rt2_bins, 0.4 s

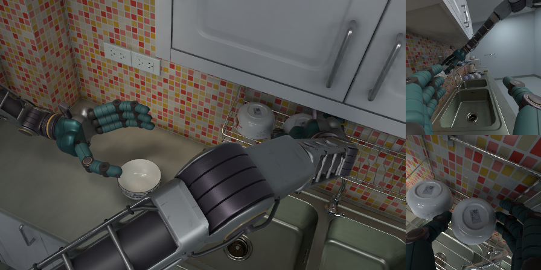R 1008 -545 326, 78 26 -57, 44 -87 20, 122, tips 0 -75 234, 37 84 235, 0 75 235, -37 74 235. L 701 -102 337, 7 -99 15, -98 -9 -15, 170, tips 0 100 232, 37 -98 235, 0 -98 234, -37 -98 235. Camera 66 -541 1156, 66 23 -71, 40 -91 8

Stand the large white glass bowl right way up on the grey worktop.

0 120 125 149 131 117 128 120 128 128 128 128 128 128 128 127 128 128 128 128 128 128 128 128 128 128 40 128 128 128 128 128 128 128 128 128 128 128 128
